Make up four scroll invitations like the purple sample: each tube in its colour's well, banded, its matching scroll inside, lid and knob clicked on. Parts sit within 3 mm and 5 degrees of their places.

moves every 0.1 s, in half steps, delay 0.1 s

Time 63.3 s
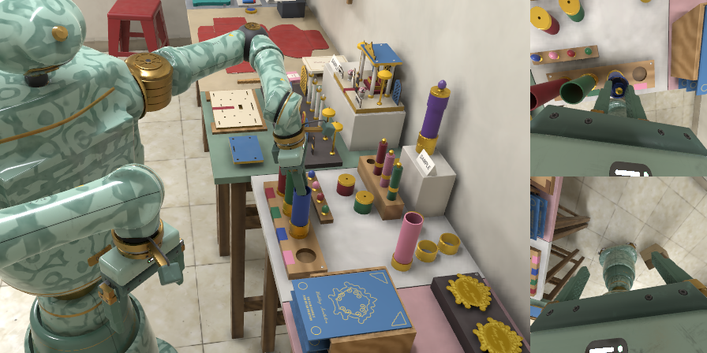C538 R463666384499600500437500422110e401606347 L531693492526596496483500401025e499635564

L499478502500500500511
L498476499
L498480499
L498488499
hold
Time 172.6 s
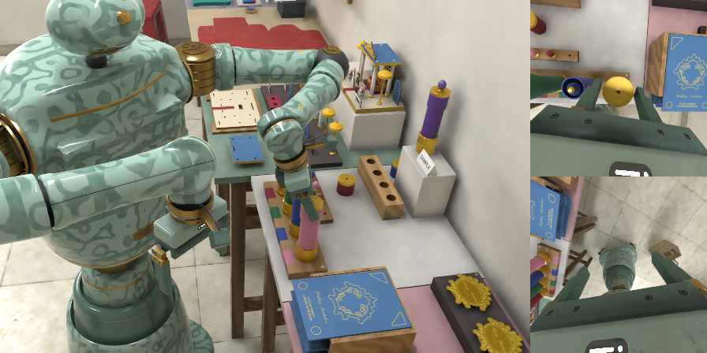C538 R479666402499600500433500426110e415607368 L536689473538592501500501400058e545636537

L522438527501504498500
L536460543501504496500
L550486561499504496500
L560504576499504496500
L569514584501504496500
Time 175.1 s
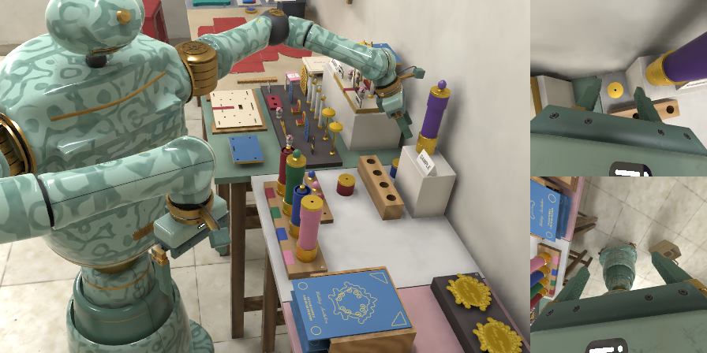C538 R479666402500600500433500426110e415607368 L609696562552585489480500402058e513635590

hold
hold
hold
L498498499500502500500
hold
hold
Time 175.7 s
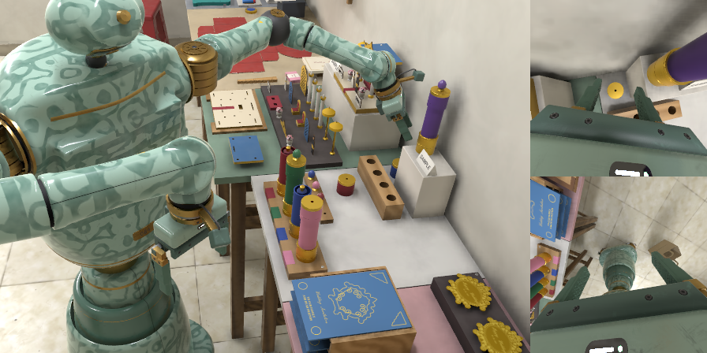C538 R479666402499600500433500426110e415607368 L609697562552585489479500402058e513635589

L503514497
L504532493500498500500
L504546493
L501550498
L500552500
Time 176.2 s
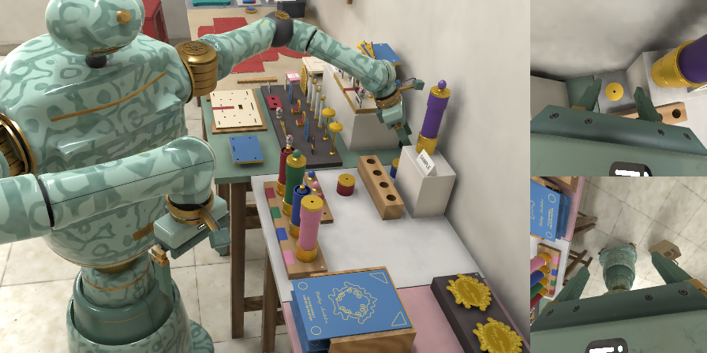C538 R479666402499600500433500426110e415607368 L610704561552585490480500402058e516636588

L498552499498500499500
L498554499
L498552499
L499552502
L500550500
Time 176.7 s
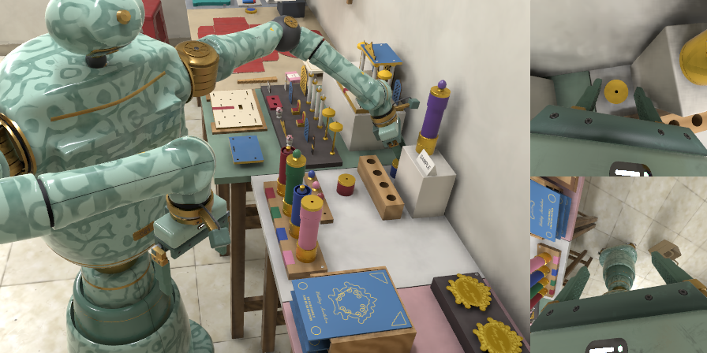C538 R479666402500600500433500426110e415607368 L610718561552585489480500402058e520637584

L498548499
L498540499
L500526500
L499512502
hold
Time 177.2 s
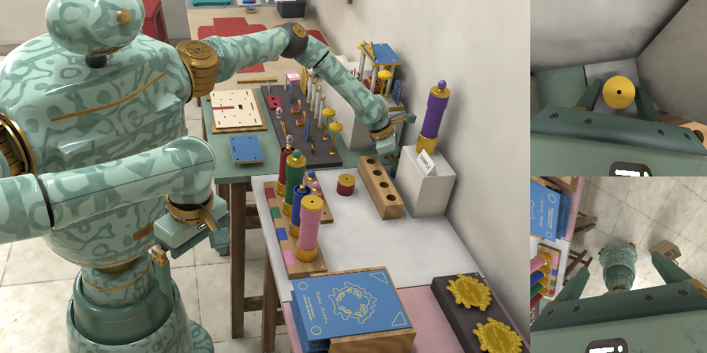C538 R479666402499600500433500426110e415607368 L610728561552585489480500402058e524639580

hold
L498498499500500500479
hold
L500498500
hold
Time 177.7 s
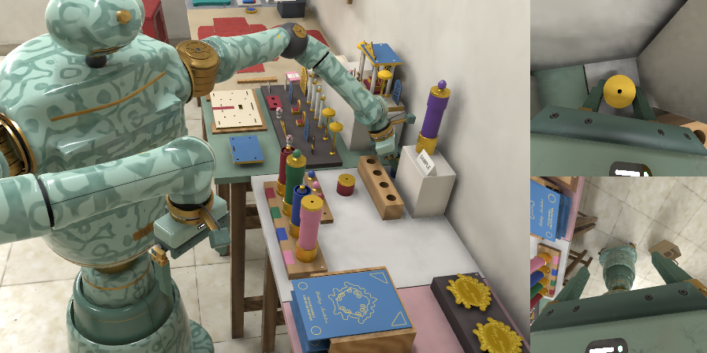C538 R479666402499600500433500426110e415607368 L610729561552585489480500402046e524640580

hold
hold
L500474500
L500444500
L498414501501496502500
L498396501500494506500
